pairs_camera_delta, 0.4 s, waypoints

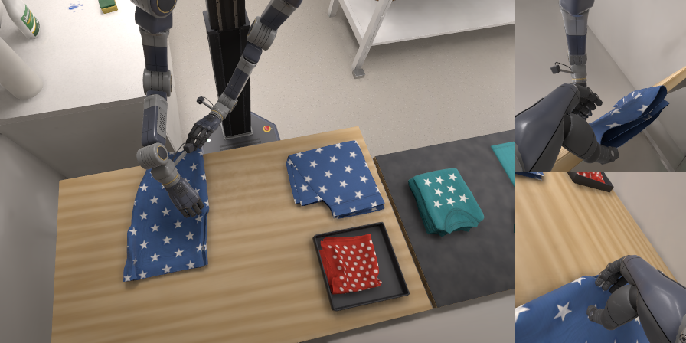R -219 106 1039, -1 40 92, 68 68 -28, 36, tips 16 21 124, 21 72 125, 4 72 125, -13 73 122, -28 74 110. L -246 -102 1179, -40 90 15, 22 -6 97, 75, tips 15 -2 124, 21 -92 125, 4 -92 125, -12 -92 122, -28 -94 107. Base. Camera 1852, 1 -40 -92

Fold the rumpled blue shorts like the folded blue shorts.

R: position x=+0 y=+0 z=+0 rotation rx=-0.5 ry=-0.1 rz=-0.5 grip=+1 thumb thumb_x=+0 thumb_y=-1 thumb_z=+1 index index_x=+0 index_y=+0 index_z=+0 middle middle_x=+1 middle_y=+0 middle_z=+0 ring ring_x=+0 ring_y=+0 ring_z=+0 little little_x=+0 little_y=+0 little_z=+0 | L: position x=-1 y=+6 z=+11 rotation rx=+0.2 ry=+0.4 rz=+0.0 thumb thumb_x=+0 thumb_y=+0 thumb_z=+0 index index_x=+0 index_y=+0 index_z=+0 middle middle_x=+0 middle_y=+0 middle_z=+0 ring ring_x=+0 ring_y=+0 ring_z=+0 little little_x=+0 little_y=+0 little_z=+0 | base forward=+0 left=+0 turn_left=+0.0
